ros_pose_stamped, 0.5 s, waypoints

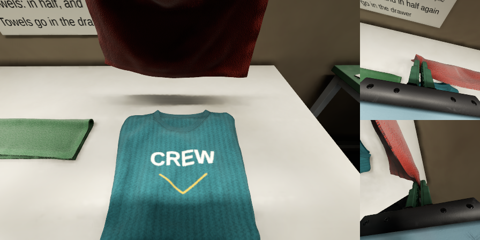R 667 -188 1216, 61 1 -79, 79 1 61, 5. L 663 204 1217, 62 1 -79, 0 -100 -1, 5. Base. Head 0 46. Camera 223 0 1217, 70 0 -72, 0 -100 0
right_pose: {position: {x: 0.6666, y: -0.1883, z: 1.2156}, orientation: {x: 0.667, y: 0.673, z: 0.229, w: 0.224}}
right_gripper: {position: 0.0055}
left_pose: {position: {x: 0.6633, y: 0.2044, z: 1.2174}, orientation: {x: -0.945, y: 0.002, z: -0.326, w: 0.005}}
left_gripper: {position: 0.0054}
base: {forward: 0.0000, left: 0.0000, turn_left: 0.000}
head: {pan: 0.000, tilt: 0.801}

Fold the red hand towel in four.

right_pose: {position: {x: 0.6662, y: -0.1881, z: 1.2160}, orientation: {x: 0.666, y: 0.673, z: 0.230, w: 0.225}}
right_gripper: {position: 0.0070}
left_pose: {position: {x: 0.6629, y: 0.2047, z: 1.2177}, orientation: {x: -0.945, y: 0.002, z: -0.327, w: 0.005}}
left_gripper: {position: 0.0070}
base: {forward: -0.0321, left: 0.0638, turn_left: -0.001}
